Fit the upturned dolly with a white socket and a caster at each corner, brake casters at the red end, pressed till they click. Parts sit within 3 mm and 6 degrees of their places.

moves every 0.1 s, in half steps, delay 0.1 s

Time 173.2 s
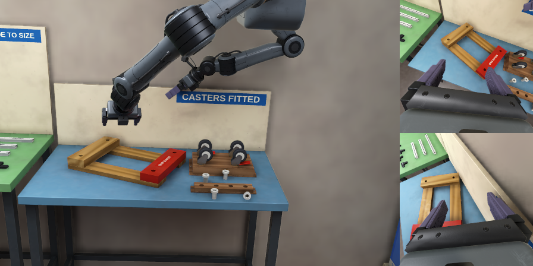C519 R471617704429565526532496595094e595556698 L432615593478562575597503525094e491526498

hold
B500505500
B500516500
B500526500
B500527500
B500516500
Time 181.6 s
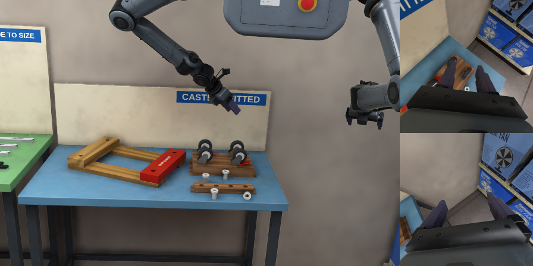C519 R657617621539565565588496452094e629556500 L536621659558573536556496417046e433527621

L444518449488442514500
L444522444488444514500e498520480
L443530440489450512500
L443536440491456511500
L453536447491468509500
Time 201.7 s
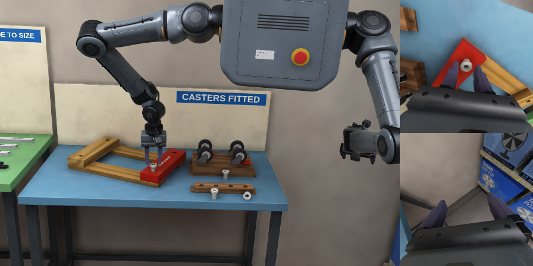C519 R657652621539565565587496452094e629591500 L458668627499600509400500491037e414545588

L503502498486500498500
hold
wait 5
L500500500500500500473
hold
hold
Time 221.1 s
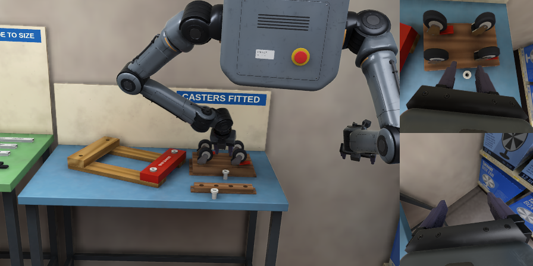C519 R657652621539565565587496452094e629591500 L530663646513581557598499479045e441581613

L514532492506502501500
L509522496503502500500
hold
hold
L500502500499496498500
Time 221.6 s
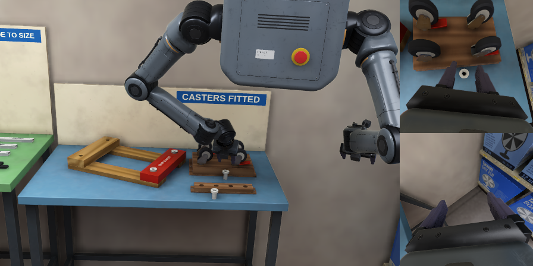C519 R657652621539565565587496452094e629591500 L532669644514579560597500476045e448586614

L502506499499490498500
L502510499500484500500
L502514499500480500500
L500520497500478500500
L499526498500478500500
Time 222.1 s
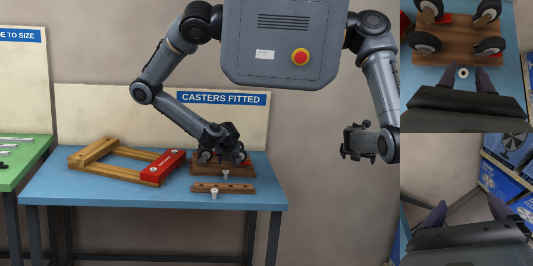C519 R657652621539565565587496452094e629591500 L532672644507579561599500489045e453590613

L500536500500480500500
L500542500500486500500
L500536500500492500500
L500524500
L500510500
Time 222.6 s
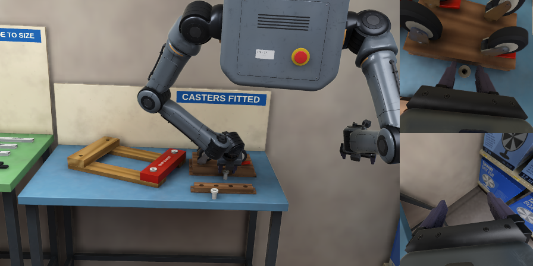C519 R657652621539565565587496452094e629591500 L532681644498579561600500503045e460596610

hold
hold
L500500500
L500500500500500500460
L497500502500500500460
L495500503500500500460
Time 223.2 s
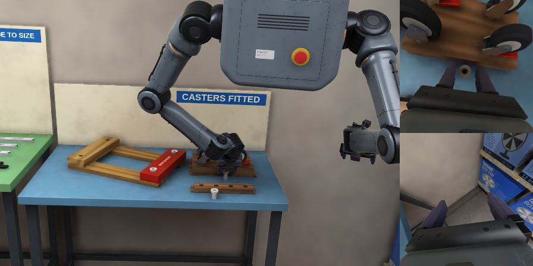C519 R657652621539565565587496452094e629591500 L532682644499579561600500503045e460596610

hold
L500498500
L500490500500500500468
L499476498
L498458501
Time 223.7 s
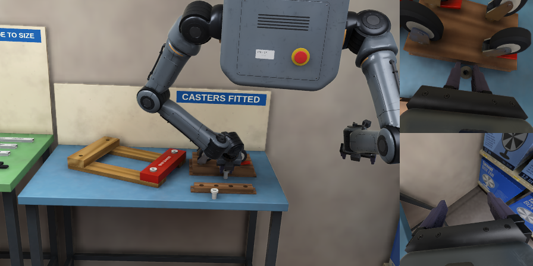C519 R657652621539565565587496452094e629591500 L532680644498579561600500503028e459596610

L500444503
L493430505
L485426506501498502500
L481438508501496502500
L487456506500496500500e528460571
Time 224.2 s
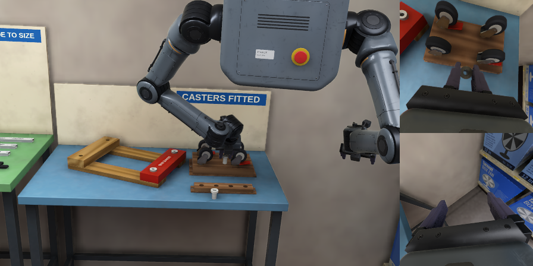C519 R657652621539565565588496452094e629591500 L529663645498579562600499504028e458590619

L487464506500496500500e536436594
L482462513e534426591
L478460513500496503500e521430568
L460450516500494503500e481428543
L444436525500492500500e431428509
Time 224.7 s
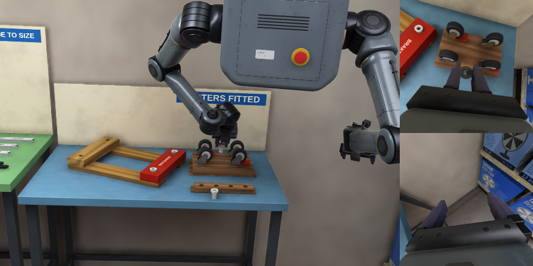C519 R657652621539565565587496452094e629591500 L524652647496579561600500507028e466574639

L444448525500492500500e405460469
L452472519500494500500e406496439
L460486516500496500500e418518421
L461486517502494499500e419526405
L462488519502494499500e428526394
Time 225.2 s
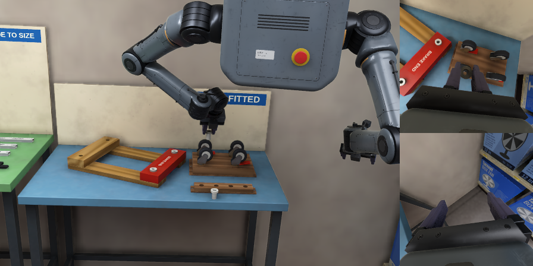C519 R657652621539565565588496452094e629591500 L511642653492579560599500513028e444566629

L464496518502496499500e440520393
L465500517502496499500e452512404
L465500517502496499500e463504419
L465500517502496499500e469496431
L468500517500496500500e475492444
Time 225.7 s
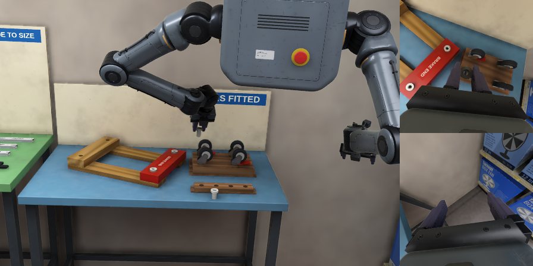C519 R657652621539565565588496452094e629591500 L501641657489579561598500518028e428571603

L462504519500494500500e480490451
L445508526500490500500e478484454
L430512529500488500500e481482459
L418514533500488500500
L410518539500484500500
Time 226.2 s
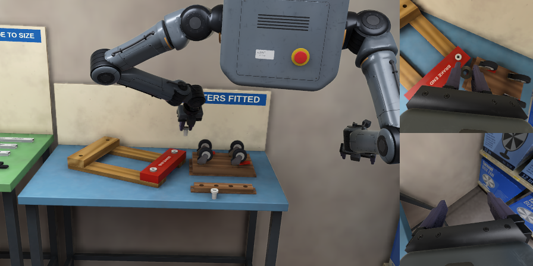C519 R657652621539565565588496452094e629591500 L486643664484579559597500526028e422567589

L403518543500482500500
L402516544500482500500
L402518542500482500500
L402518542500484500500
L402518542500484500500
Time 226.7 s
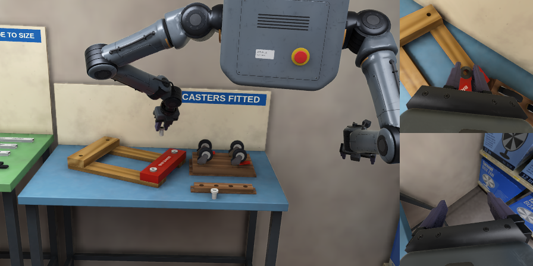C519 R657652621539565565588496452094e629591500 L459649675475579556591500542028e420563586

L402518542500484500500
L405518542501486502500
L405520542501488502500
L404522540500490500500
L404522540500492500500e512522511
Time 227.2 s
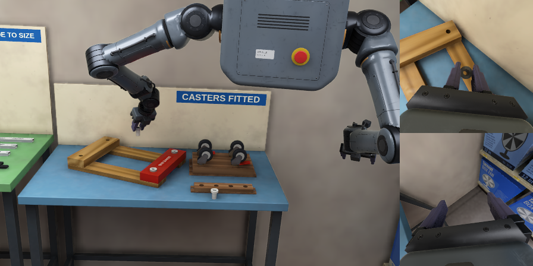C519 R657652621539565565587496452094e629591500 L432654687467579552585500553028e420563588

L407522541500492500500
L413522539500492500500
L424520534501494502500
L438518526501496502500
L458516517
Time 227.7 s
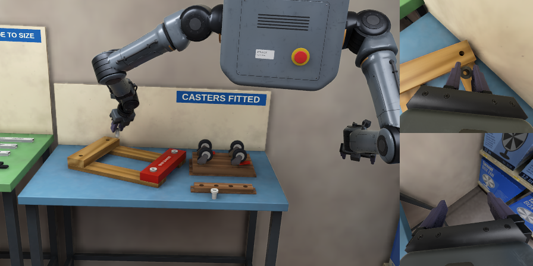C519 R657652621539565565587496452094e629591500 L408660698464579550581500559028e424569593

L475510513500498500500
L486504508
L494500502
hold
hold
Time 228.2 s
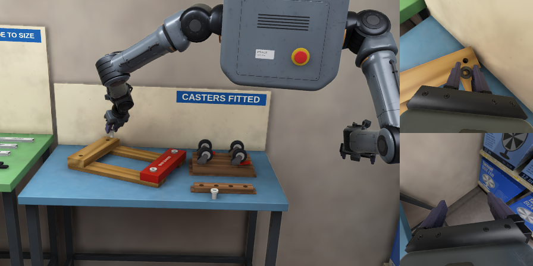C519 R657652621539565565587496452094e629591500 L403662700463579549580500560028e427571597

hold
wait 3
L494502509
L487504519
L481508528
L476514532
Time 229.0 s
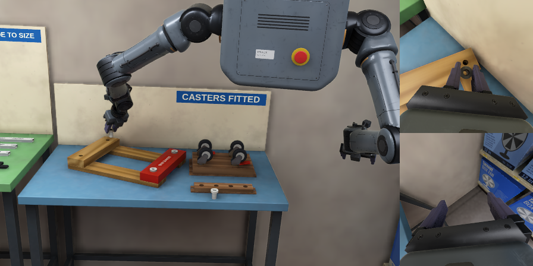C519 R657652621539565565587496452094e629591500 L401662702463579549580500560028e428572599

L478516528
L485518520
L491518511
L496516505
L500516500
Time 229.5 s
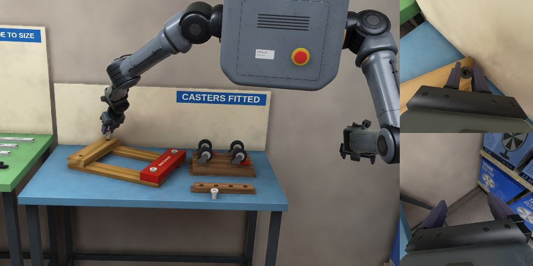C519 R657652621539565565587496452094e629591500 L396667708464579549580500560028e434576607

L500516500
L500518497
L503518493
L503514493
hold
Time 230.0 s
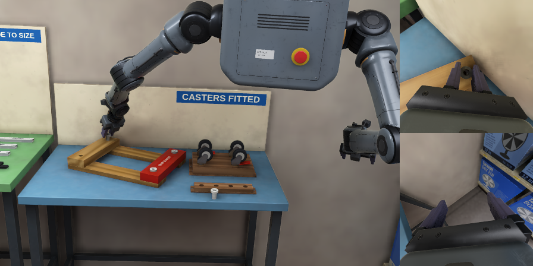C519 R657652621539565565587496452094e629591500 L396671708463578550580499560028e437578609

hold
L502504496500500500510
L500502500
L500500500
hold
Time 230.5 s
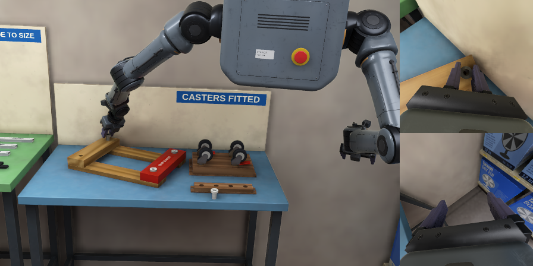C519 R657652621539565565587496452094e629591500 L396671708463578550580499560028e437578609

L500494500
L499488498499500498500
L497480500495500496500
L500476500494500495500
L501480502495500496500
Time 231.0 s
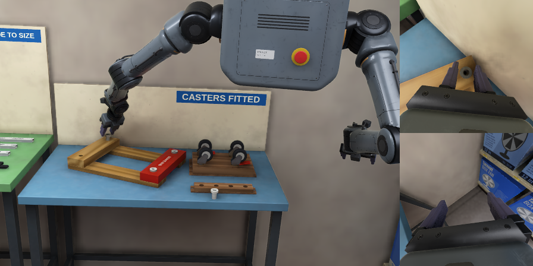C519 R657652621539565565587496452094e629591500 L396668708465580548580499560038e435577608

L500492500496500498500
hold
L500500500499500498500
hold
hold
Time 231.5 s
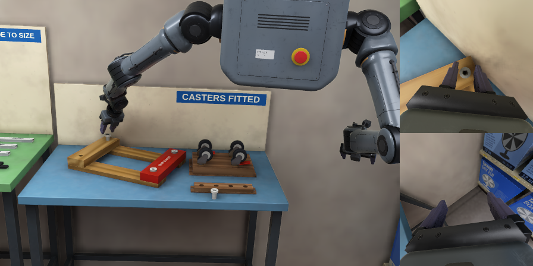C519 R657652621539565565587496452094e629591500 L396666708466582546580499560038e434575609

hold
hold
hold
L500500500500500500472
hold
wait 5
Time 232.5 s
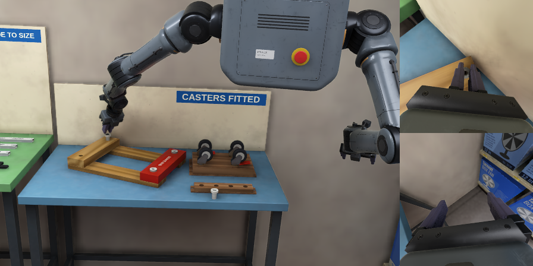C519 R657652621539565565587496452094e629591500 L396666708466582546580499560009e434575609

hold
L500504500
L502510499
L503514498
L504516495
L504522495
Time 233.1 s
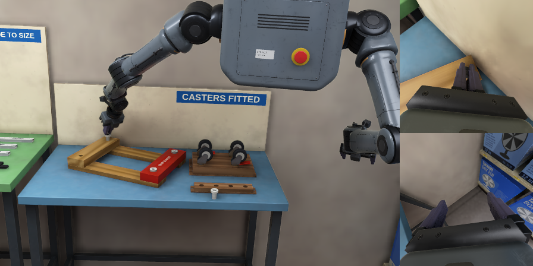C519 R657652621539565565587496452094e629591500 L396667708466582546580499560009e435576609

L505532494
L504534495
L505534494
L506532491
L508530487
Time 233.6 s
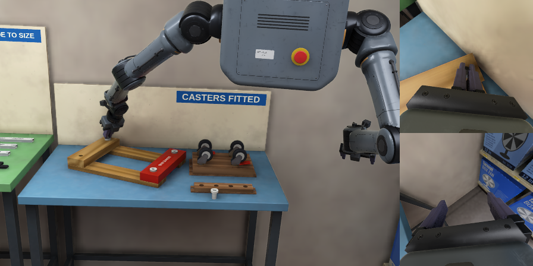C519 R657652621539565565587496452094e629591500 L396672708466581547580499560009e438578611

L509534484
hold
hold
hold
L508508490497500500536
L509482491500502500500
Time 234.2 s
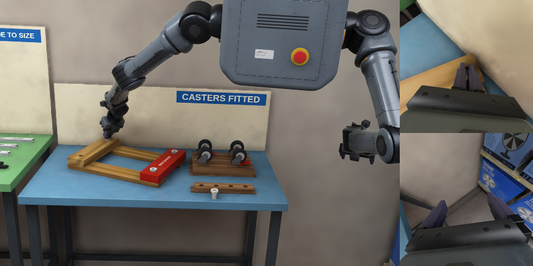C519 R656652622539565565587496452094e629591500 L396673708465581548580499560009e438578611

L526466477499504498500
L540458463497504500500e453476436
L563470446497508500500
L581480434497510500500
L584488429494512499500
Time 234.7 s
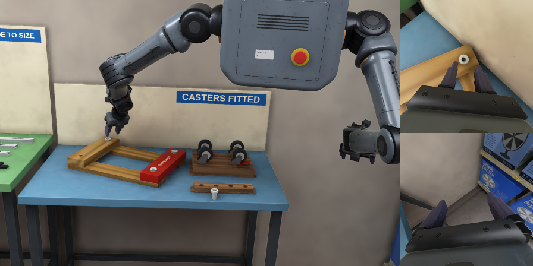C519 R657652621539565565588496452094e629591500 L405665700467582548582500557045e428573598

L583492430494512499500
L584498429493514497500
L585502426493518497500
L583502427492520499500
L584502429492520499500
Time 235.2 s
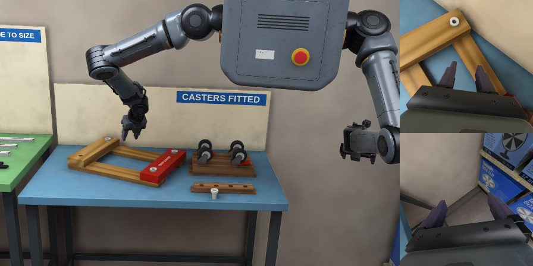C519 R657652621539565565587496452094e629591500 L429663680474584547589502546045e419562587

L586502430492522499500
L583504427490522497500
L583502427490524497500e495488489
L584502429489526498500
L584502429489526498500
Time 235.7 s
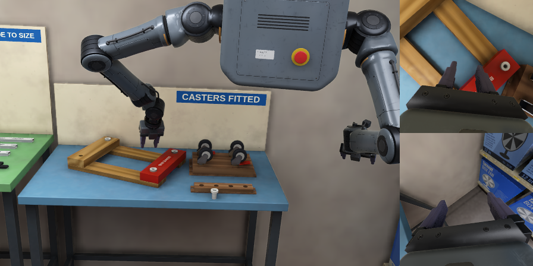C519 R657652621539565565587496452094e629591500 L452664660485588544597503526045e416556584

L584502429489524498500
L583504427489524498500
L583502427490524497500
L583502427492522499500
L583502427492520499500
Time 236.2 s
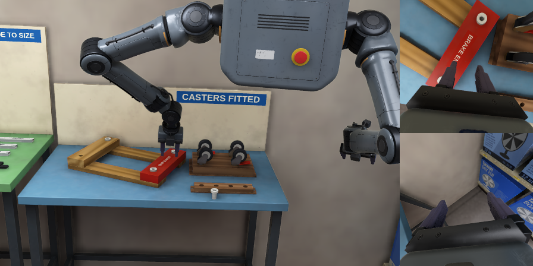C519 R657652621539565565587496452094e629591500 L475664640496593537600503502045e417558581

L584504429492518499500
L582504428493516497500
L582506428494514499500
L580510429494512499500
L580514432496510498500
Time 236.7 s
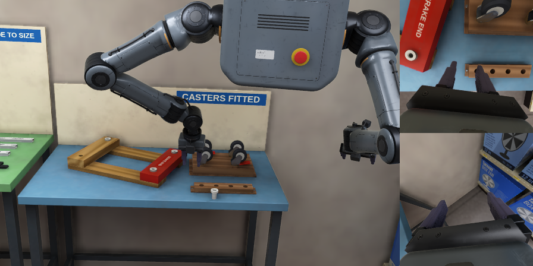C519 R657652621539565565587496452094e629591500 L498665620503595531599502485045e422570574

L572518435497510500500
L560518446497508500500
L546516461497506500500
L529514475
L519510485
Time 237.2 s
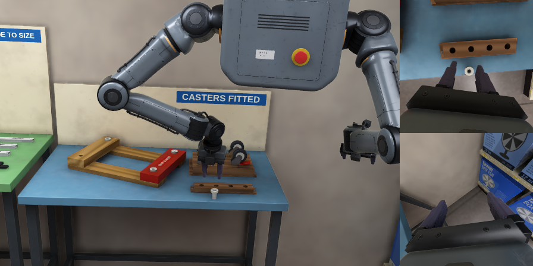C519 R657652621539565565587496452094e629591500 L517669604506596527597500477045e433585571

L510504493
hold
hold
L500502500503502500500e503502493
L502508499506502498500
